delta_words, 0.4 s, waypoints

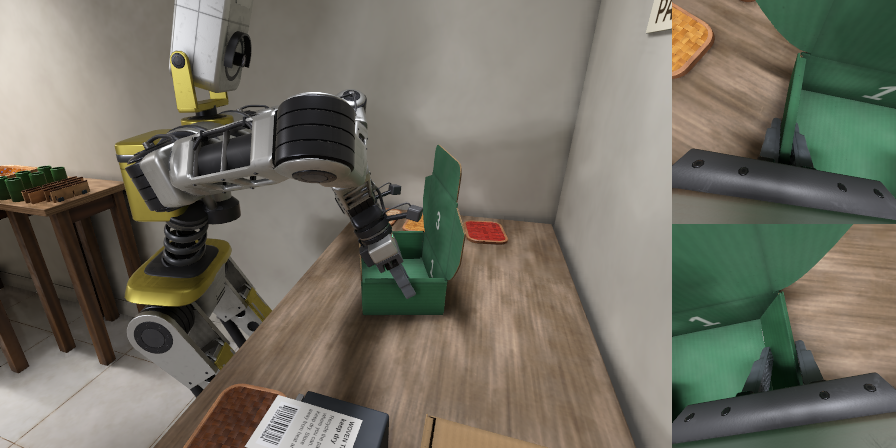R 128 405 643, 48 87 -10, -4 -9 -100, 33. L 137 436 869, 54 84 2, -5 5 -100, 11. Base. Camera 465, -1 38 92, 100 3 0

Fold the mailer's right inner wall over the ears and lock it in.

R right 9 down 16 near 12 tipnear 7 ccw 1 tipright 9 close 9 L right 1 down 4 tipaway 1 close 1 B500500500
